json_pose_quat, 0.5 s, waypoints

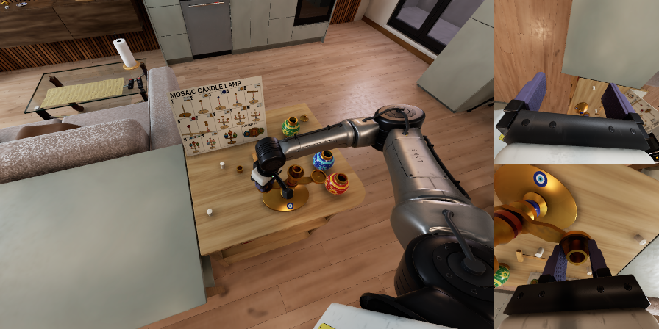R 398 -296 161, 0 0 -100, -4 100 0, 38. L 420 310 445, 0 0 -100, 93 -36 0, 94. Base. Camera 212 -46 756, 40 -36 -84, -66 -75 0
{"right": {"position": [0.398, -0.296, 0.161], "rotation": [0.000, 0.020, -1.000, -0.002], "gripper": 0.038}, "left": {"position": [0.420, 0.310, 0.445], "rotation": [0.001, 0.825, 0.565, 0.000], "gripper": 0.094}, "base": [0.000, 0.000, 0.000]}

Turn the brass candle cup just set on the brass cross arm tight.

{"right": {"position": [0.397, -0.296, 0.161], "rotation": [0.001, 0.543, -0.840, -0.002]}, "left": {"position": [0.421, 0.310, 0.445], "rotation": [0.002, 0.827, 0.563, 0.000]}}
